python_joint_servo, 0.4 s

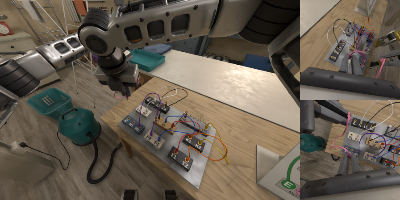R joints 115 -3 -100 91 97 -82 98, 406 88 1049, 29 -3 -96, -11 -99 0, 11. L joints 86 27 -77 63 123 -87 -75, 517 65 1043, -25 -63 -74, -93 37 0, 11. Torso joints 418. Base. Head 0 45. Camera 121 0 1294, 71 0 -71, 0 -100 0
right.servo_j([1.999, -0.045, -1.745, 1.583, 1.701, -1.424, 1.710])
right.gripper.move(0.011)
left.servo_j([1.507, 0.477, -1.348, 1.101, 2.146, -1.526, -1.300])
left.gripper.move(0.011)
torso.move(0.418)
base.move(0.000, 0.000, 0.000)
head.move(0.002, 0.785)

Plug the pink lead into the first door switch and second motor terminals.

right.servo_j([1.998, -0.061, -1.784, 1.628, 1.631, -1.393, 1.776])
right.gripper.move(0.000)
left.servo_j([1.482, 0.475, -1.349, 1.100, 2.133, -1.510, -1.315])
left.gripper.move(0.000)
base.move(0.000, 0.000, 0.001)
